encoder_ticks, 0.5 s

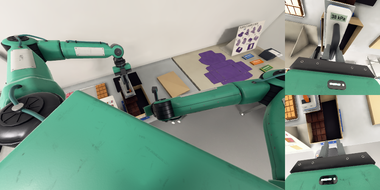R joints 86 8 -112 128 -137 70 -96, 354 99 209, 31 36 -88, 75 -66 0, 26. L joints 82 70 -99 112 104 -76 87, 454 330 218, -24 -29 -93, 75 -66 1, 18. Torso joints 819. Base. Camera 117 34 745, 47 23 -85, 44 -90 0
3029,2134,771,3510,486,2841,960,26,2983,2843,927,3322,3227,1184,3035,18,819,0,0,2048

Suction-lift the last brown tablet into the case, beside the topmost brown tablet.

3028,2131,771,3509,485,2842,962,26,2971,2714,940,3376,3190,1227,3218,0,820,0,0,2048
